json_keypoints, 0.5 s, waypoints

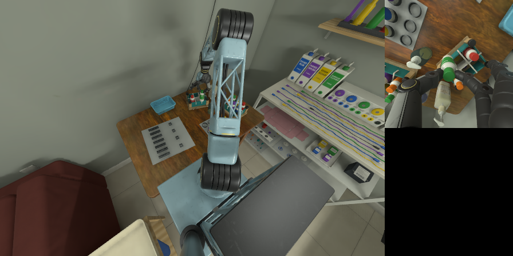R 694 -412 218, 2 2 -100, 91 41 3, 19, tips 0 -22 175, 30 95 176, 0 20 177, -30 95 176. Camera 0 163 948, 47 -32 -82, -56 -83 0
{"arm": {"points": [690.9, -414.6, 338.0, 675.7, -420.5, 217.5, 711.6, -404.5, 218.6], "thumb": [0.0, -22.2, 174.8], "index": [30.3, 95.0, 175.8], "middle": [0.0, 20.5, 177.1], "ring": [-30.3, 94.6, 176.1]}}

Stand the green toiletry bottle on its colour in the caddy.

{"arm": {"points": [720.9, -464.0, 326.3, 713.3, -467.4, 205.9, 735.6, -457.2, 206.7], "thumb": [0.0, 4.4, 162.8], "index": [30.3, 94.6, 176.0], "middle": [0.0, -20.1, 155.6], "ring": [-30.3, 95.1, 176.0]}}
